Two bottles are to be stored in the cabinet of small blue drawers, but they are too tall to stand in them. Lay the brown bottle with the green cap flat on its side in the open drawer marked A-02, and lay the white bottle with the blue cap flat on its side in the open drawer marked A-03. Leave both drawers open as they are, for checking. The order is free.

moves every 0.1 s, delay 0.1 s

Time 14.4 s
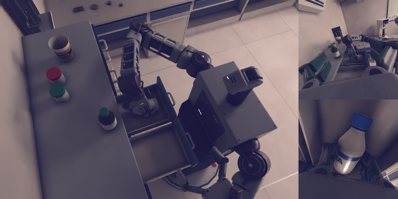C564 R496730354529596499466511593060e484708449 L532660280447507585585497553112e573753213

hold
R500498501500500500500
hold
R501498501
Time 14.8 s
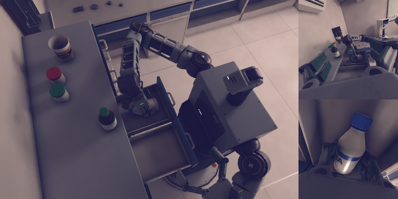C564 R496730354529596500466511593060e484708449 L532660280447507585585497553112e573753213

hold
hold
R502499501500500500532
hold
hold
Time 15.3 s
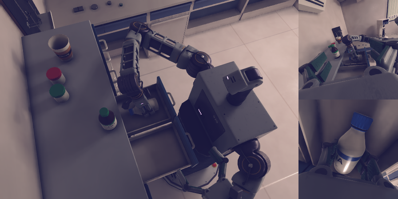C564 R496730354529596500466511593072e484708449 L532660280447507585585497553112e573753213

hold
hold
hold
hold
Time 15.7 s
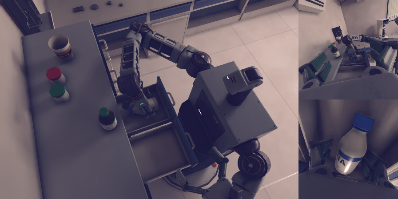C564 R496730354529596500466511593093e484708449 L532660280447507585585497553112e573753213

hold
R501493500500500501500
R500487500499500503500
R498482499498501507500
R497479498497502512500
R496479498496501516500
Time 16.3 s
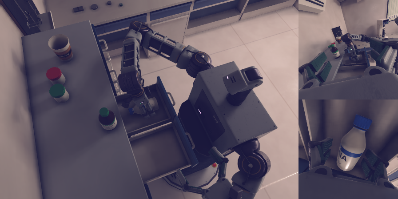C564 R495726354524597498466510593093e484706449 L532660280447507585585497553112e573753213

R496481497496501518500
R496482496496502518500
R496482495495502518500
R495482494495501518500e507479503
